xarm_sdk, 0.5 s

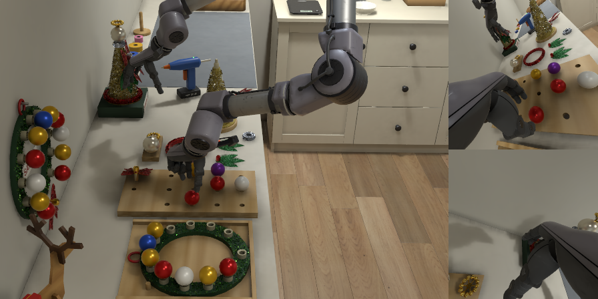R 615 95 164, 0 0 -100, 100 0 0, 96, tips 15 -12 123, 26 105 124, 5 106 125, -16 106 122, -40 102 103. L 303 409 95, 0 1 -100, -77 64 0, 48, tips 15 -15 124, 23 -78 125, 5 -78 125, -11 -40 66, -27 -38 60. Base. Camera -259 1549 935, 33 -80 -51, -92 -39 1
right.set_servo_cartesian([615.3, 95.0, 163.9, 180.0, 0.1, 90.0])
right.set_gripper_position(850)
right.move_thumb(15.0, -12.0, 123.1)
right.move_index(25.9, 105.4, 124.4)
right.move_middle(5.0, 106.3, 125.3)
right.move_ring(-16.1, 106.2, 121.7)
right.move_little(-39.7, 102.0, 103.2)
left.set_servo_cartesian([302.5, 409.2, 94.7, 179.8, 0.5, -129.9])
left.set_gripper_position(424)
left.move_thumb(14.8, -15.5, 124.0)
left.move_index(23.3, -78.4, 125.4)
left.move_middle(5.0, -78.2, 125.1)
left.move_ring(-11.3, -40.3, 65.9)
left.move_little(-27.1, -37.7, 59.7)
base.move(0.0, 0.0, 0.0)

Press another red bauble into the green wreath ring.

right.set_servo_cartesian([615.2, 95.4, 163.8, 180.0, 0.0, 90.0])
left.set_servo_cartesian([302.8, 405.7, 87.7, 180.0, -0.2, -129.9])
left.move_thumb(14.9, -15.4, 124.0)
left.move_index(23.8, -78.4, 125.3)
left.move_middle(5.0, -78.3, 125.0)
left.move_ring(-11.6, -40.6, 65.6)
left.move_little(-27.3, -37.7, 59.8)
